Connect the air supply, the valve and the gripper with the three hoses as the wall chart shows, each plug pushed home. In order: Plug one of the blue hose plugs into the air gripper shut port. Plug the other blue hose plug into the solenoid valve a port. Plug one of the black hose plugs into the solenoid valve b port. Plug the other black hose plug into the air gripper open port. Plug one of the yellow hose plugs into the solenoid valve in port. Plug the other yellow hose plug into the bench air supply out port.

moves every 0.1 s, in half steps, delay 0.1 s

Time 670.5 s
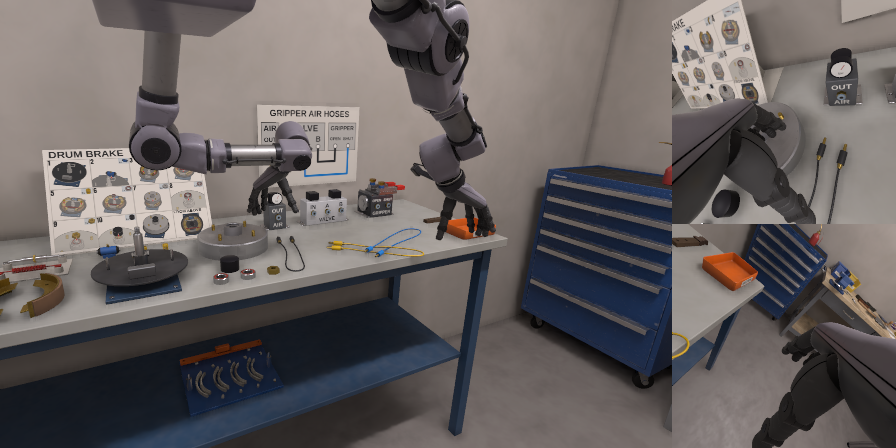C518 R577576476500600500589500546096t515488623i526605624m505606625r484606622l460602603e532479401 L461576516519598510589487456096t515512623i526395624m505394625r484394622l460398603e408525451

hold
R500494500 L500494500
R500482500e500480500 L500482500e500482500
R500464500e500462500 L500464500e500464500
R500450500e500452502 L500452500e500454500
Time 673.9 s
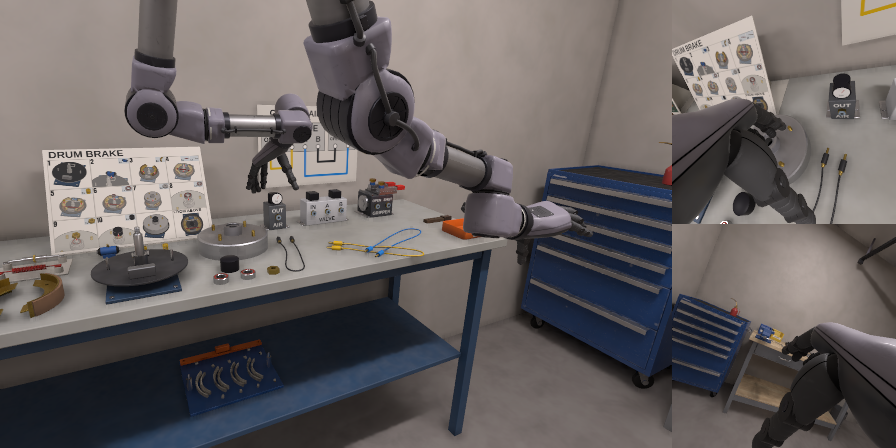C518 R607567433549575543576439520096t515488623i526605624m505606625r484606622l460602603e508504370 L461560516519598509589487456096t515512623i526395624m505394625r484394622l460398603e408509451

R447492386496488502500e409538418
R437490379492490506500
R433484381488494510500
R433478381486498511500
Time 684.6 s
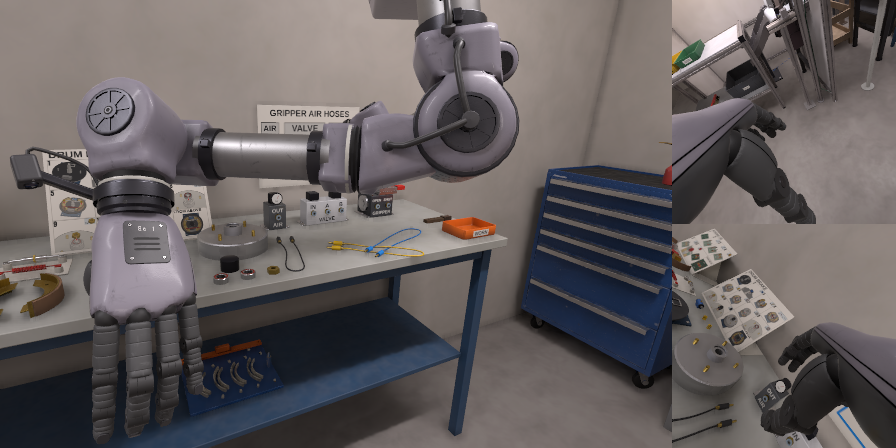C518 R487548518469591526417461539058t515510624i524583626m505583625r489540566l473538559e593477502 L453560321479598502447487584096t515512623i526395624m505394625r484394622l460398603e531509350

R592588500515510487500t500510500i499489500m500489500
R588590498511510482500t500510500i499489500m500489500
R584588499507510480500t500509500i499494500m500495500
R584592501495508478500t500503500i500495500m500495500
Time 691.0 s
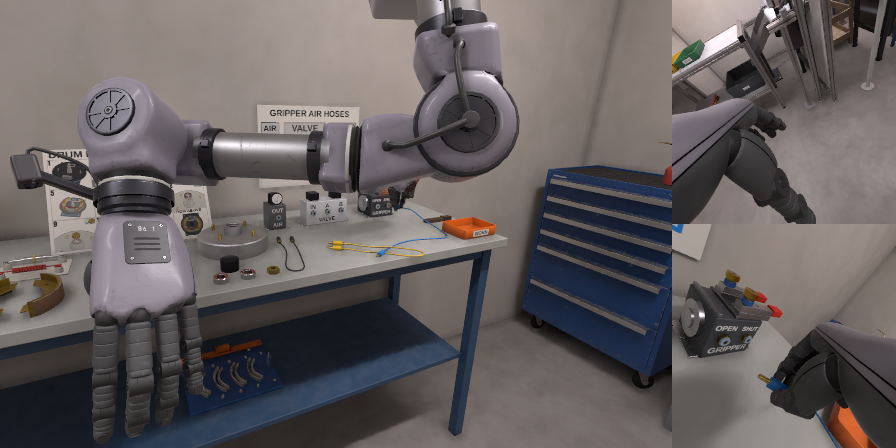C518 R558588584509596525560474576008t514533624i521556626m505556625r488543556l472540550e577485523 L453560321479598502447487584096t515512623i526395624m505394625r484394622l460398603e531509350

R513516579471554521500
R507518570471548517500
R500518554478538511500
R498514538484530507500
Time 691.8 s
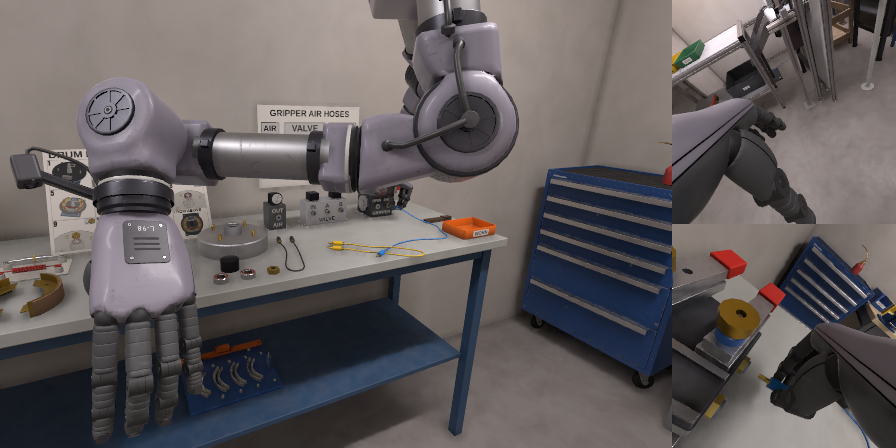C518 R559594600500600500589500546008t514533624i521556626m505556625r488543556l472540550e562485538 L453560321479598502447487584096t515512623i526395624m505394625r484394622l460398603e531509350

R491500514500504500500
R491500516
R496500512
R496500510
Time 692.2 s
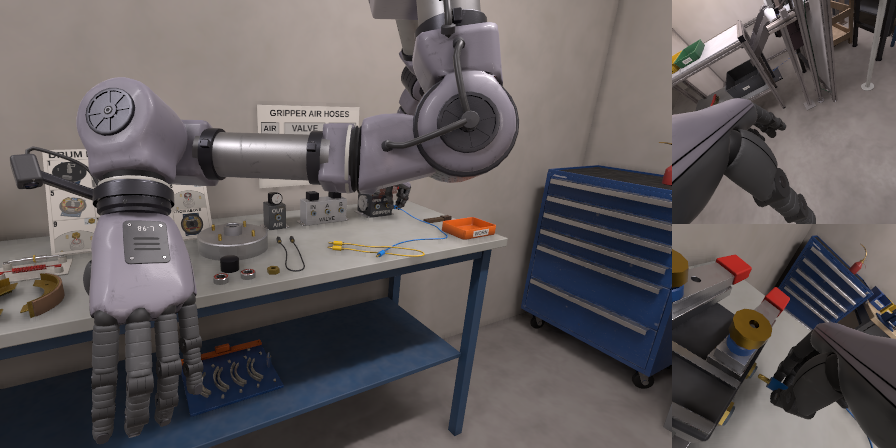C518 R558594603500600500589500545008t514533624i521556626m505556625r488543556l472540550e559486539 L453560321479598502447487584096t515512623i526395624m505394625r484394622l460398603e531509350

R494500510
R494500508
R494500506
R494498508
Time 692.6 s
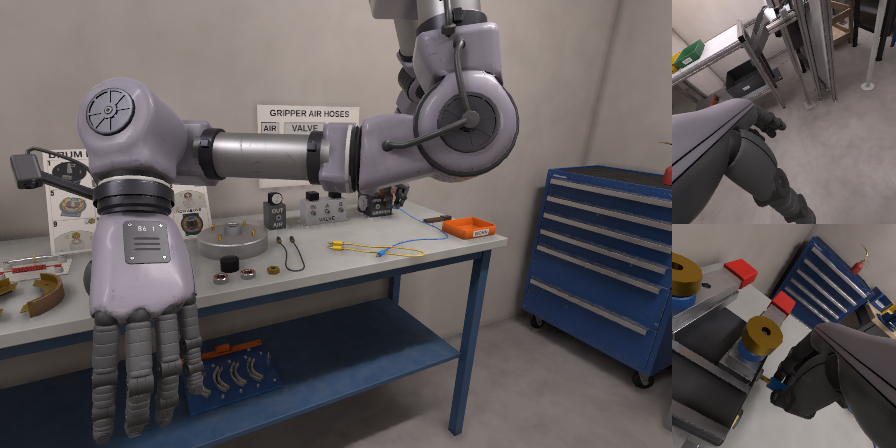C518 R557594604500600500589500545008t514533624i521556626m505556625r488543556l472540550e556487539 L453560321479598502447487584096t515512623i526395624m505394625r484394622l460398603e531509350

R492498510502500500500
R492498510
R490498510
hold
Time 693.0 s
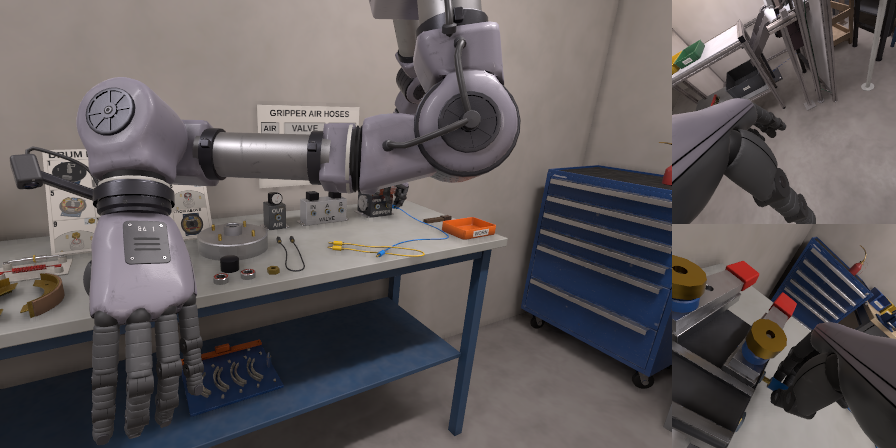C518 R557594605500600500590499544008t514533624i521556626m505556625r488543556l472540550e555487539 L453560321479598502447487584096t515512623i526395624m505394625r484394622l460398603e531509350

hold
R490496508500496500500t505532486i499483493m500485492l500500501
R488494508500494500500t508546473i498475487m500478486
R486494511502494502500t509549469i498472486m500476485
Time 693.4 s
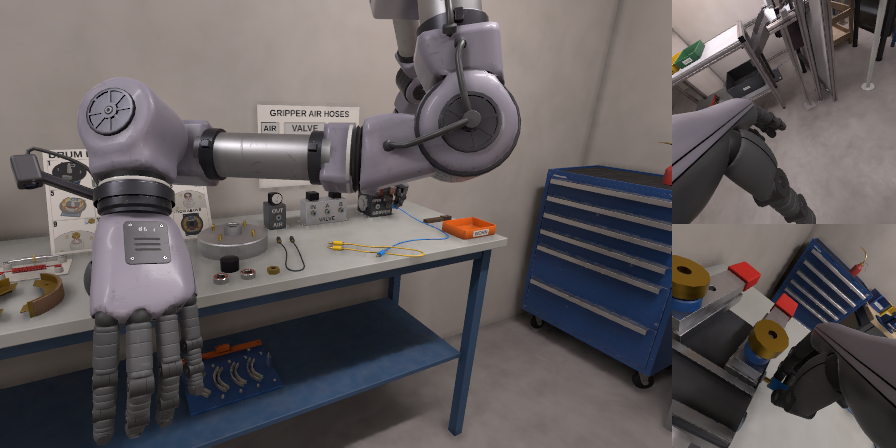C518 R557594605501600500589499545008t514534624i521557626m505556625r488543556l472540551e555487539 L453560321479598502447487584096t515512623i526395624m505394625r484394622l460398603e531509350

R483494515i498472485m500475485
R479494517i498471485
R475494519t510548469i498471484m500475484
R475494519
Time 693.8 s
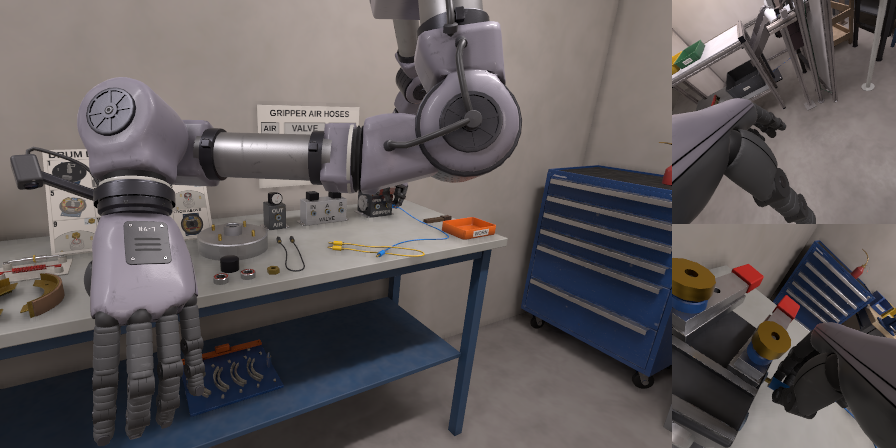C518 R556594606501600500589499546007t513535624i521557626m505557626r488543556l472540551e554488540 L453560321479598502447487584096t515512623i526395624m505394625r484394622l460398603e531509350

R473494519
R473492521
R471490521
R471492521
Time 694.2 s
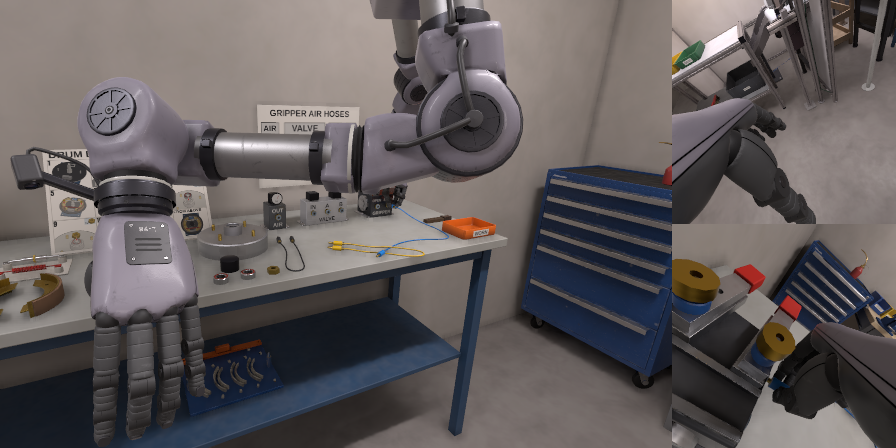C518 R556594606501600500589499546007t513536624i521557626m505557626r488543556l472540551e553488540 L453560321479598501447487584096t515512623i526395624m505394625r484394622l460398603e531509350

hold
R471492521
hold
hold
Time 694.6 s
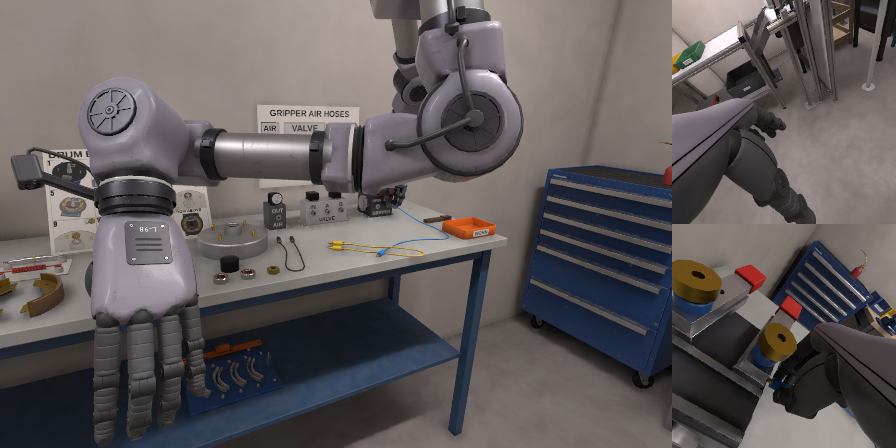C518 R556594606502600500589499546007t512536624i521557626m505557626r488543556l472540551e553488540 L453560321479598501447487584096t515512623i526395624m505394625r484394622l460398603e531509350

R471490521
R469490519
hold
hold
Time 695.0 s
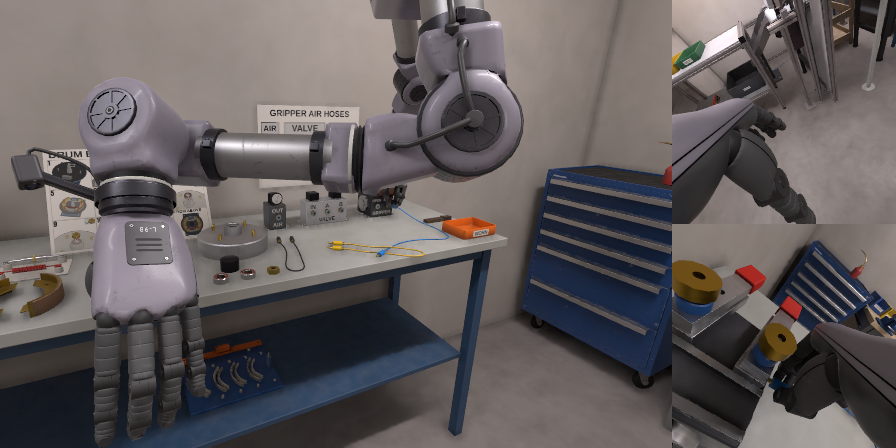C518 R556594606502600500589499546007t512536623i521558626m505558626r488543556l472540551e553488540 L453560321479598501447487584096t515512623i526395624m505394625r484394622l460398603e531509350

R471492521
R473494521
R473494521
hold
R473492521
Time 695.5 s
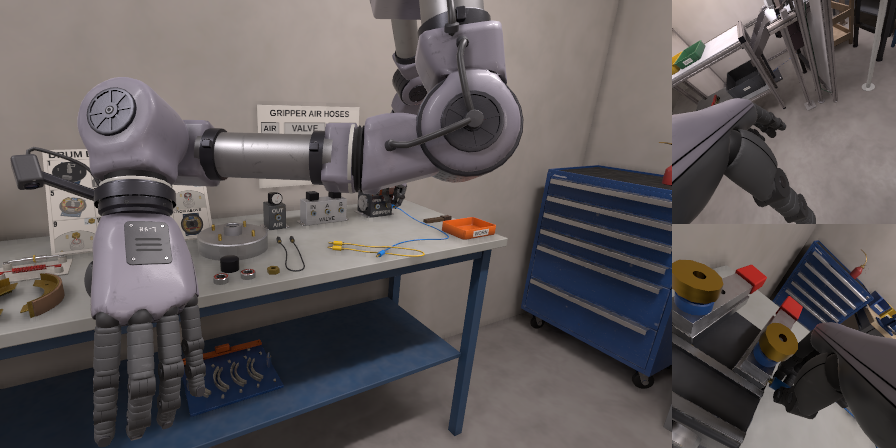C518 R556594607502600500589499546007t512536623i521558626m505558626r488543556l472540551e552489540 L453560321479598501447487584096t515512623i526395624m505394625r484394622l460398603e531509350

hold
hold
R488496510t505527489i499485494m500486493
R500498500t501500500i500499500m500499500
R500498498t500499500i500501500m500501500
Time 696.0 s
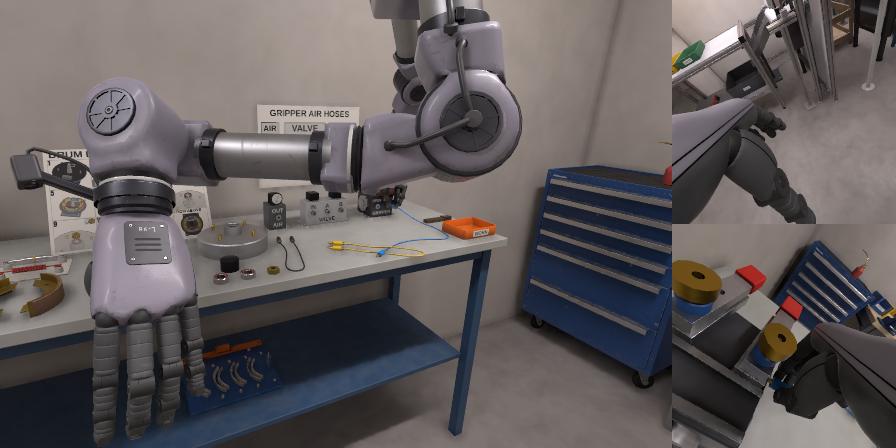C518 R556594607500600501588499547009t512535624i521558626m505558626r488543556l472540551e554488539 L453560321479598502447487584096t515512623i526395624m505394625r484394622l460398603e531509350

R498500498
Rt499500499i500500499m500500499
R500500498i500500499m500500499
R502502494498502500500t500496499i500504499m500504499
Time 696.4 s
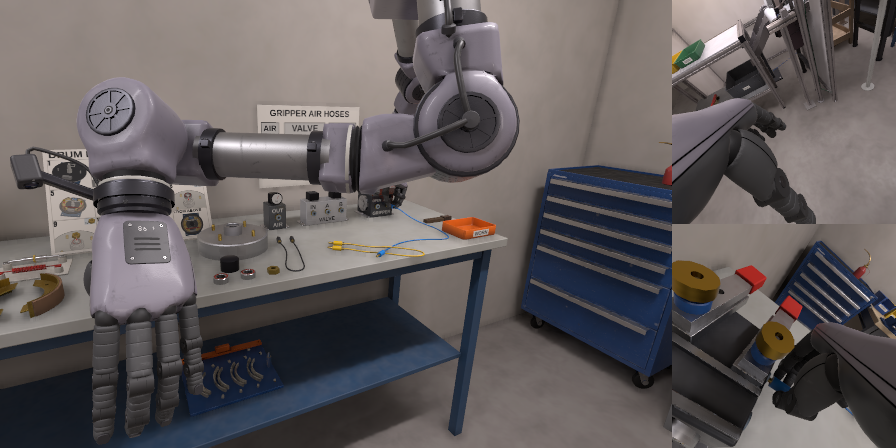C518 R556594606500600501588500547012t512533624i522560626m505560626r488543556l472540551e555488539 L453560321479598502447487584096t515512623i526395624m505394625r484394622l460398603e531509350

R504504492498506498500t502494500i501506499m500507499r500498505l500498504
R502502494t503495501m500505500r500499505l500499504
Rt503499501i500502500m500501500r500500506l500499505
Ri500499500r500499505l500499504
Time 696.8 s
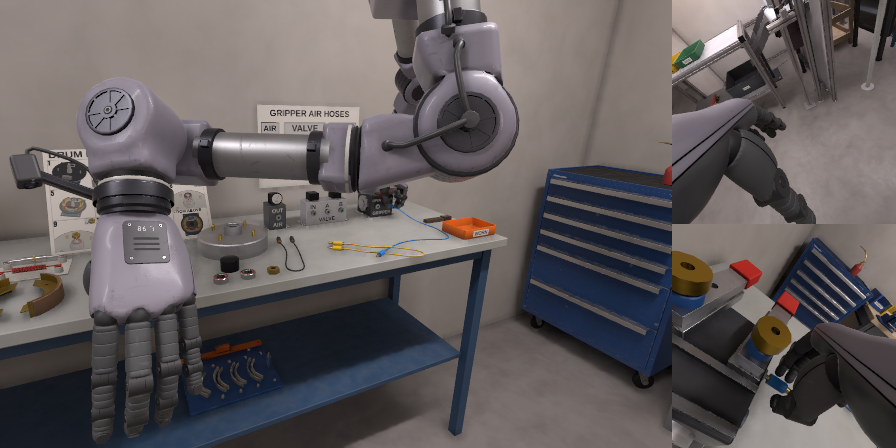C518 R556594605501600500589499545023t514528624i522566625m505566625r488541560l473539555e554488539 L452560321479598502447487584096t515512623i526395624m505394625r484394622l460398603e531509350

Rr500499505l500499504
Rt500502500m500498500
Rt500504500i500496500m500495500
hold
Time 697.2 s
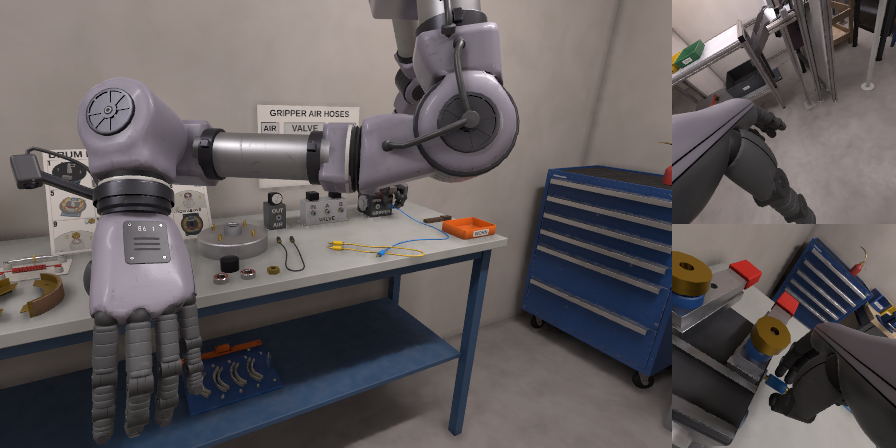C518 R556594605501600500589499545019t515530624i522565625m505564625r489540566l473538559e554488539 L453560321479598502447487584096t515512623i526395624m505394625r484394622l460398603e531509350

Rt500504500i500496500m500495500
Rt500504500i500495500m500495500
Rm500495500
Rt500499500m500500499
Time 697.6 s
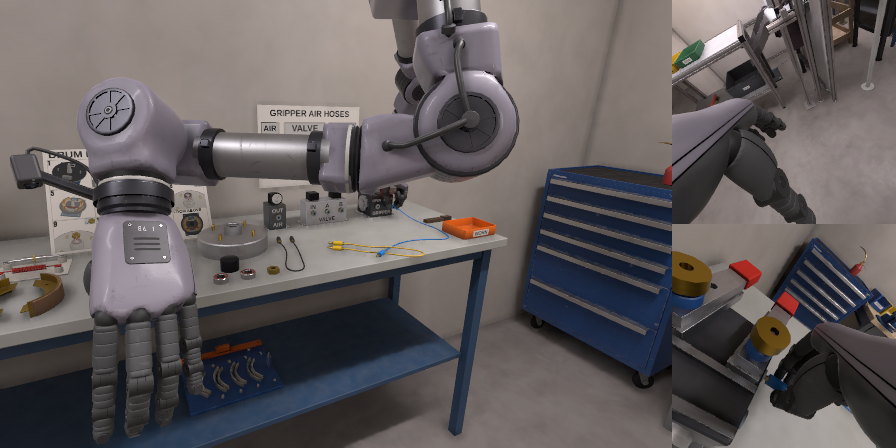C518 R556594605501600500589499545011t515533625i522559626m505558626r489540566l473538559e555488539 L453560321479598502447487584096t515512623i526395624m505394625r484394622l460398603e531509350

Rt502519493i499491497m500491495r500500499l500500499
Rt505537481i499482492m500482490r500500497l500500497
Rt508548469i498475487m500476485
Rt508546470m500477486r500500497
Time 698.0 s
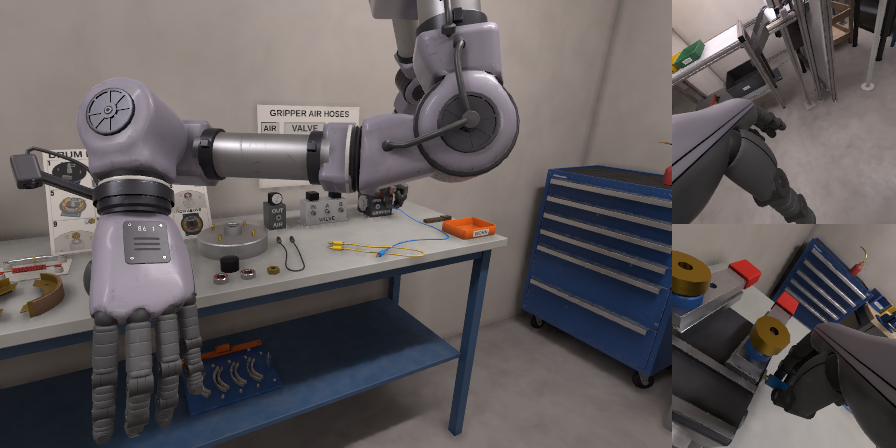C518 R556594605501600500589499545006t514536623i521558625m505557625r489540563l473538557e555488539 L453560321479598502447487584096t515512623i526395624m505394625r484394622l460398603e531509350

R494500504i498474487m500476486r500500497l500500498
R490500506l500500498
R486498507i498474486m500476485r500500497l500500498
R484496511t509544471l500501498
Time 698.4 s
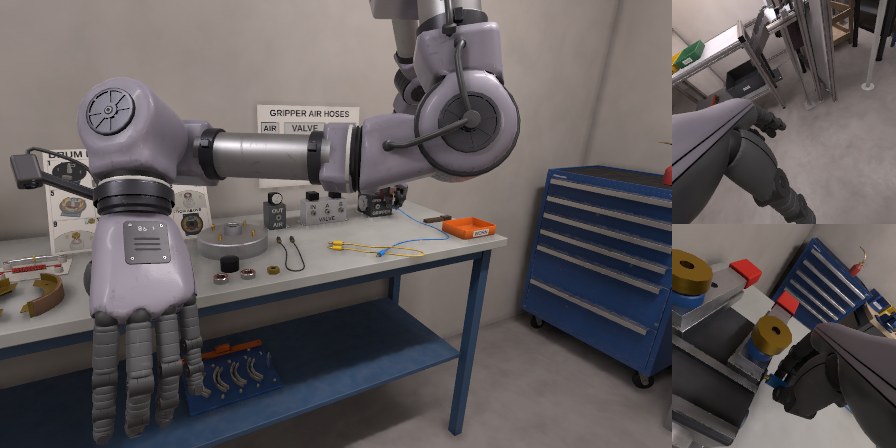C518 R556595605501600500590499544006t514537623i521559625m505557625r489541560l473538555e554489539 L453560321479598502447487584096t515512623i526395624m505394625r484394622l460398603e531509350

R481496513t509544472i498473486r500501497l500501498
R477494515
R477494517m500475484r500501498l500501498
R475494519
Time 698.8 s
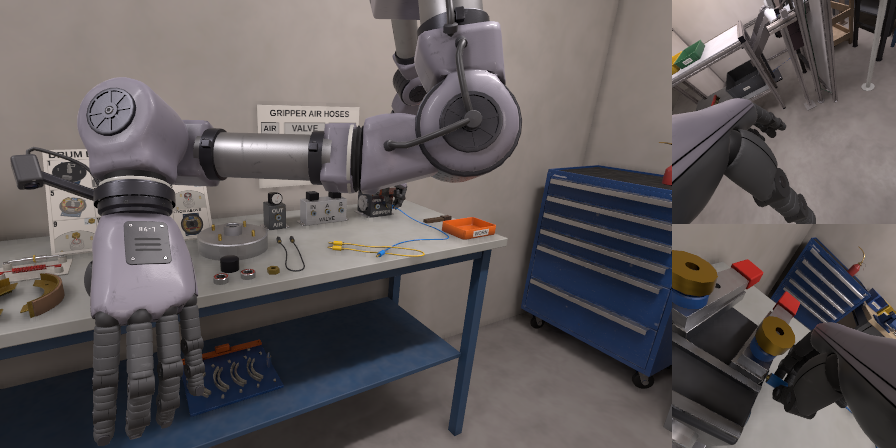C518 R556594605502600499590499544006t514538623i522559625m505557625r488541557l473539553e553489539 L453560321479598502447487584096t515512623i526395624m505394625r484394622l460398603e531509350

R475494521r500501499
R473492521t508544471i498474487m500475485r500501499l500501499
hold
R475496513
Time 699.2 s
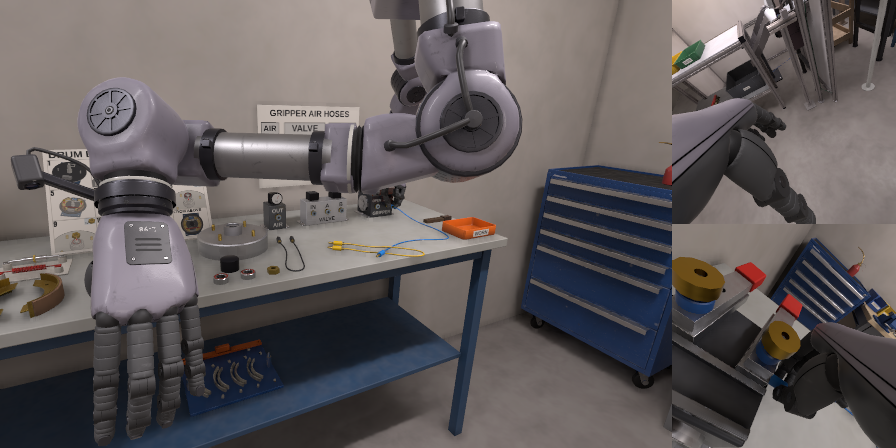C518 R555594606502600499590498544006t514538623i522560625m505558625r488543556l472540551e551489539 L453560321479598502447487584096t515512623i526395624m505394625r484394622l460398603e531509350

hold
hold
R486496507
R494498502
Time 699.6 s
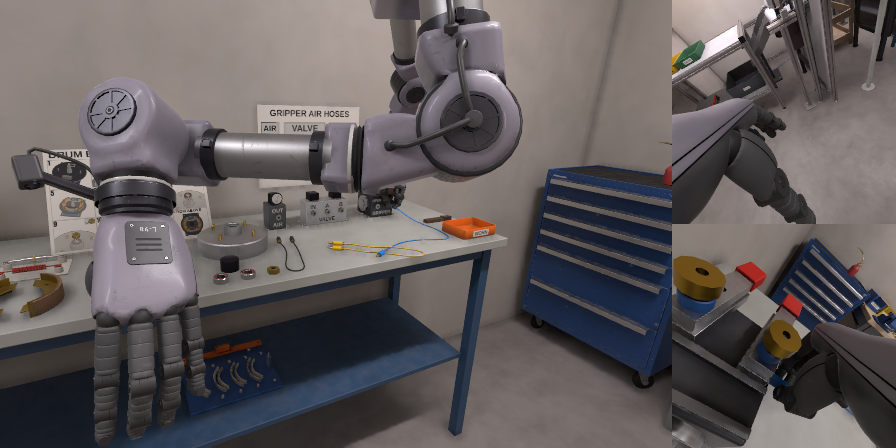C518 R555594606502600500590499544006t514538623i522560626m505558626r488543556l472540551e551489539 L453560321479598502447487584096t515512623i526395624m505394625r484394622l460398603e531509350

R500502498
R502502494
R502502492
hold
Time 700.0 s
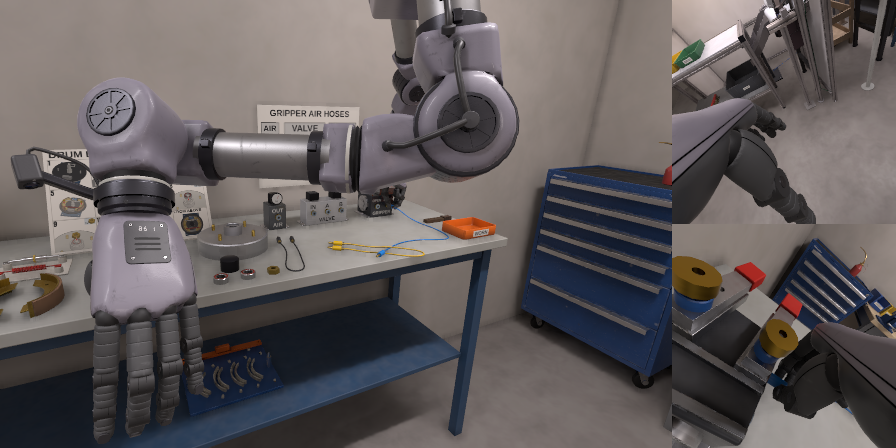C518 R555594606501600500589499545006t514538623i522560626m505558626r488543556l472540551e553489539 L453560322479598502447487584096t515512623i526395624m505394625r484394622l460398603e531509350

Rt508545470i498471486m500473483
hold
Rt508544472m500474484
R502502496t506535482i498479491m500481489r500499502l500499502
R500500498t502510496i500494497m500496496r500498506l501498505
Rt500492501i500505499m500507499r500498506l500499506
Rt500490501i501506500m500509500r500499506l500499505
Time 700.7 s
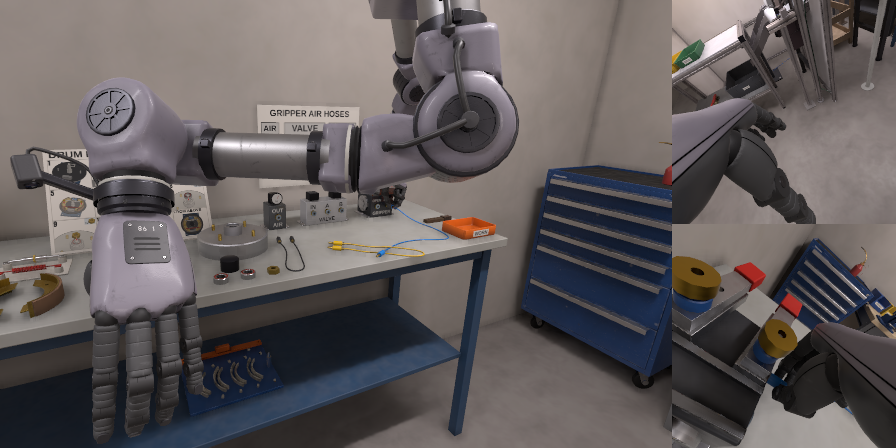C518 R555594606501600500589499545007t515537623i522560626m505558625r488541558l472539553e553489539 L453560322479598502447487584096t515512623i526395624m505394625r484394622l460398603e531509350

R500498498t500488502i501506500m500508501r500499505l500499504
R500494498t500493501i500503500m500504501
R499480486500498500500t500499500m500501500r500500502
R499466466502494498500i500499500m500499500
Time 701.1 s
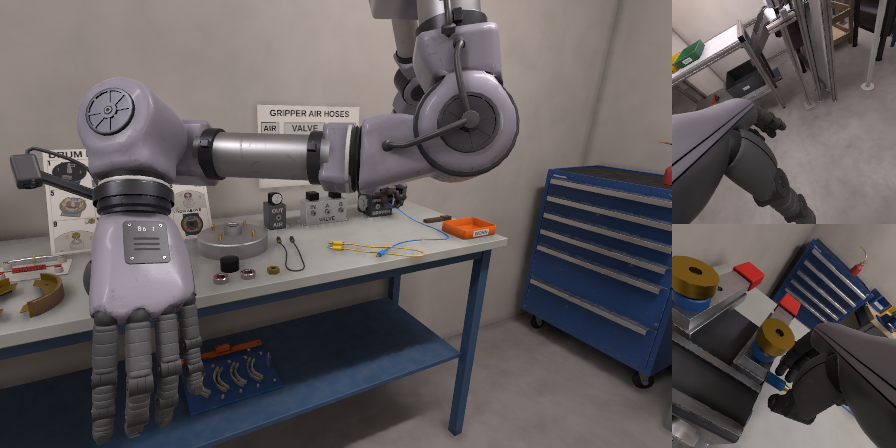C518 R555593605501600500589499545026t515526625i522567625m505567625r489540566l473538559e557486540 L452560321479598502447487584096t515512623i526395624m505394625r484394622l460398603e531509350

R499462438508480494500
R491466414516466493500
R486478401522456489500
R484486403527450485500
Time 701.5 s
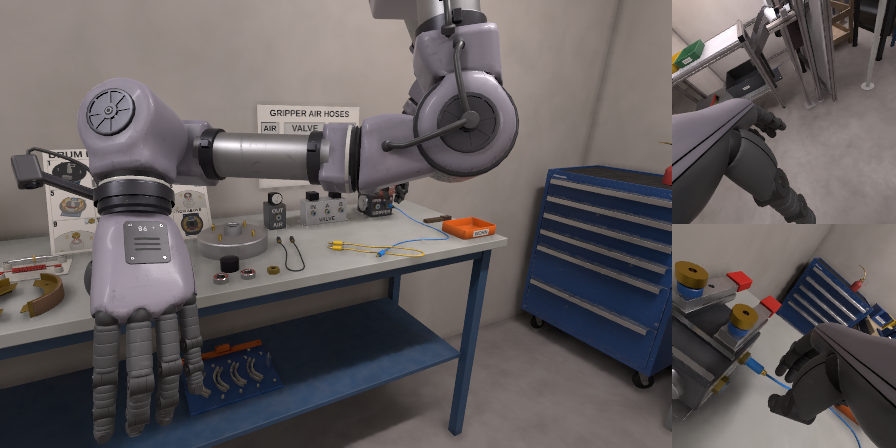C518 R554586591505599510580490560024t515528624i522566625m505566625r489540566l473538559e574479534 L453560321479598502447487584096t515512623i526395624m505394625r484394622l460398603e531509350

R480494403529446481500
R480498401527446477500
R478502401519446477500
R478504401513444477500
